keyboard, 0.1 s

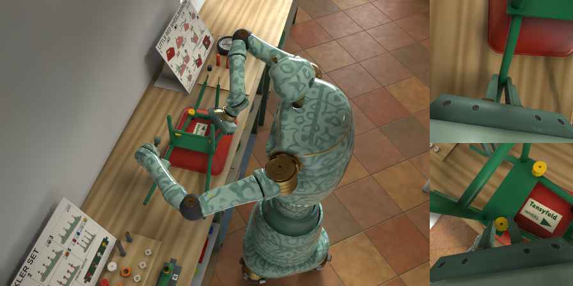R -6 1432 1077, -47 84 -27, -51 -1 86, 26. L -218 1494 967, 15 94 31, 91 0 -42, 15. Base. Camera 2391, 0 80 59, 100 0 0

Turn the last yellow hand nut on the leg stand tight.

R> s1 e12 x26 L> x15
